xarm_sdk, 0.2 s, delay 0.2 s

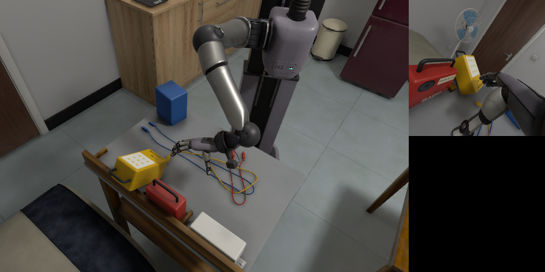R 551 -290 120, 22 -32 -92, -25 -93 26, 81, tips 13 -22 97, 18 99 98, 3 100 100, -10 100 97. Base. Camera 1048 -235 788, -68 -3 -73, -12 99 7
arm.set_servo_cartesian([551.3, -289.9, 120.2, 164.3, -16.4, -10.7])
arm.set_gripper_position(850)
arm.move_thumb(12.8, -22.1, 96.6)
arm.move_index(17.9, 99.0, 98.4)
arm.move_middle(3.5, 99.7, 99.6)
arm.move_ring(-10.2, 99.9, 96.8)
base.move(0.0, 0.0, 0.0)

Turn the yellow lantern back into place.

arm.set_servo_cartesian([558.5, -415.6, 143.5, 165.7, -21.5, -26.1])
arm.move_thumb(12.7, -19.4, 98.4)
arm.move_index(16.9, 98.1, 98.9)
arm.move_middle(3.5, 99.6, 99.5)
arm.move_ring(-10.3, 99.8, 96.9)
base.move(-0.1, 0.1, 0.0)
